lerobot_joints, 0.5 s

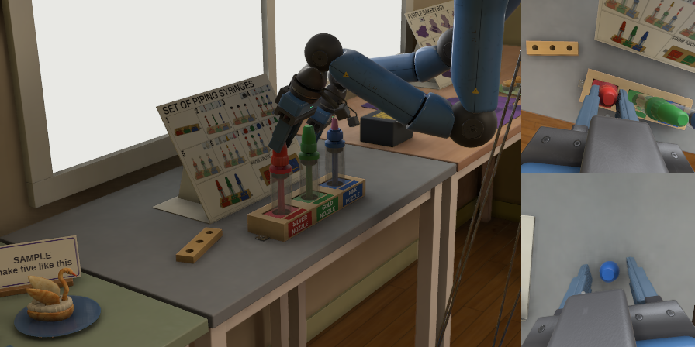R joints -8 29 50 5 -54 -10, 681 -114 888, 42 13 -90, 28 -96 -1, 54. L joints 27 -7 129 9 -96 -17, 429 351 1056, 46 5 -89, 12 -99 0, 28. Torso joints 817. Base. Camera -553 1668 1554, 59 -74 -33, -79 -61 -3
{"right_j1.pos": -8.3, "right_j2.pos": 29.2, "right_j3.pos": 50.1, "right_j4.pos": 4.8, "right_j5.pos": -53.8, "right_j6.pos": -9.9, "right_grip.pos": 58, "left_j1.pos": 26.9, "left_j2.pos": -7.4, "left_j3.pos": 129.4, "left_j4.pos": 9.3, "left_j5.pos": -96.1, "left_j6.pos": -17.0, "left_grip.pos": 30, "t1.pos": 816.9, "forward.pos": 0.0, "left.pos": 0.0, "turn_left.pos": 0.0}

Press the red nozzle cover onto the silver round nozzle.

{"right_j1.pos": -8.3, "right_j2.pos": 28.9, "right_j3.pos": 50.9, "right_j4.pos": 4.8, "right_j5.pos": -54.2, "right_j6.pos": -9.9, "right_grip.pos": 15, "left_j1.pos": 26.4, "left_j2.pos": -7.0, "left_j3.pos": 129.6, "left_j4.pos": 8.7, "left_j5.pos": -97.9, "left_j6.pos": -16.6, "left_grip.pos": 51, "t1.pos": 816.4, "forward.pos": -0.1, "left.pos": 0.0, "turn_left.pos": 0.0}
